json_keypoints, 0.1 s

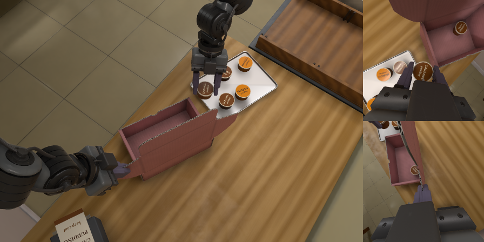R 476 -167 989, 1 49 -87, 100 -2 0, 2. L 350 149 919, 36 -24 -90, -52 -86 2, 50. Base. Camera 708 -153 1721, -34 22 -91, 49 87 2
{"right": {"points": [474.9, -226.0, 1093.9, 464.9, -167.0, 989.3, 487.2, -167.4, 989.3]}, "left": {"points": [306.0, 177.9, 1026.5, 331.6, 118.8, 919.4, 367.6, 178.4, 917.8]}, "base": [0.0, 0.0, 0.000]}

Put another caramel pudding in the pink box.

{"right": {"points": [474.8, -226.0, 1094.0, 463.5, -167.0, 989.4, 488.3, -167.4, 989.4]}, "left": {"points": [330.5, 131.3, 1040.8, 363.8, 76.9, 933.7, 391.1, 138.6, 932.1]}, "base": [0.0, 0.2, 0.000]}
